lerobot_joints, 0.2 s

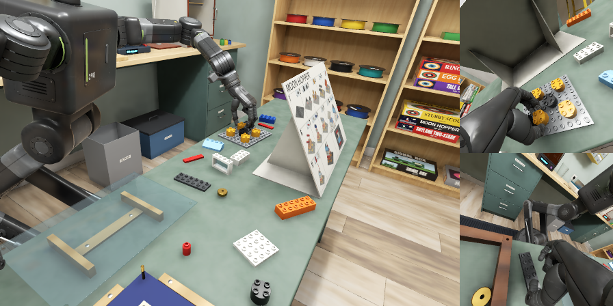R joints 65 112 -87 95 123 -91 -147, 151 -555 785, -1 0 -100, -53 85 0, 24, tips 16 20 106, 16 75 108, 6 43 74, -10 40 66, -21 39 60. L joints 101 49 -106 110 57 -49 51, 539 157 791, 0 0 -100, -91 41 0, 24, tips 15 -28 124, 24 -68 125, 6 -66 125, -10 -43 56, -22 -41 51. Torso joints 189. Base. Camera 492 -760 1173, 1 87 -49, 100 3 8
{"right_j1.pos": 65.2, "right_j2.pos": 111.9, "right_j3.pos": -87.0, "right_j4.pos": 95.0, "right_j5.pos": 123.2, "right_j6.pos": -91.3, "right_j7.pos": -147.2, "right_grip.pos": 25, "right_thumb_x.pos": 16.1, "right_thumb_y.pos": 19.6, "right_thumb_z.pos": 105.9, "right_index_x.pos": 16.4, "right_index_y.pos": 74.8, "right_index_z.pos": 107.5, "right_middle_x.pos": 6.0, "right_middle_y.pos": 43.1, "right_middle_z.pos": 73.8, "right_ring_x.pos": -9.9, "right_ring_y.pos": 40.4, "right_ring_z.pos": 66.5, "right_little_x.pos": -21.3, "right_little_y.pos": 38.9, "right_little_z.pos": 60.1, "left_j1.pos": 101.0, "left_j2.pos": 48.6, "left_j3.pos": -106.0, "left_j4.pos": 109.7, "left_j5.pos": 57.2, "left_j6.pos": -48.8, "left_j7.pos": 51.1, "left_grip.pos": 25, "left_thumb_x.pos": 14.8, "left_thumb_y.pos": -28.1, "left_thumb_z.pos": 124.0, "left_index_x.pos": 24.3, "left_index_y.pos": -67.6, "left_index_z.pos": 125.0, "left_middle_x.pos": 5.8, "left_middle_y.pos": -65.8, "left_middle_z.pos": 125.0, "left_ring_x.pos": -10.1, "left_ring_y.pos": -43.1, "left_ring_z.pos": 55.8, "left_little_x.pos": -22.1, "left_little_y.pos": -41.5, "left_little_z.pos": 50.8, "t1.pos": 188.6, "forward.pos": 0.0, "left.pos": 0.0, "turn_left.pos": 0.0}

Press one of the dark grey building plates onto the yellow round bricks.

{"right_j1.pos": 64.6, "right_j2.pos": 110.5, "right_j3.pos": -89.2, "right_j4.pos": 94.2, "right_j5.pos": 123.1, "right_j6.pos": -88.8, "right_j7.pos": -148.2, "right_grip.pos": 21, "right_thumb_x.pos": 16.6, "right_thumb_y.pos": 22.6, "right_thumb_z.pos": 105.9, "right_index_x.pos": 16.9, "right_index_y.pos": 70.8, "right_index_z.pos": 107.5, "right_middle_x.pos": 6.7, "right_middle_y.pos": 43.1, "right_middle_z.pos": 73.8, "right_ring_x.pos": -10.0, "right_ring_y.pos": 40.5, "right_ring_z.pos": 65.8, "right_little_x.pos": -21.4, "right_little_y.pos": 38.9, "right_little_z.pos": 59.7, "left_j1.pos": 100.9, "left_j2.pos": 48.6, "left_j3.pos": -106.1, "left_j4.pos": 109.7, "left_j5.pos": 57.1, "left_j6.pos": -48.7, "left_j7.pos": 51.2, "left_grip.pos": 10, "left_thumb_x.pos": 16.8, "left_thumb_y.pos": -50.1, "left_thumb_z.pos": 117.0, "left_index_x.pos": 22.3, "left_index_y.pos": -57.6, "left_index_z.pos": 122.2, "left_middle_x.pos": 5.5, "left_middle_y.pos": -54.7, "left_middle_z.pos": 120.4, "left_ring_x.pos": -10.2, "left_ring_y.pos": -43.3, "left_ring_z.pos": 55.7, "left_little_x.pos": -21.8, "left_little_y.pos": -41.5, "left_little_z.pos": 50.7, "t1.pos": 188.6, "forward.pos": -0.1, "left.pos": 0.1, "turn_left.pos": 0.0}
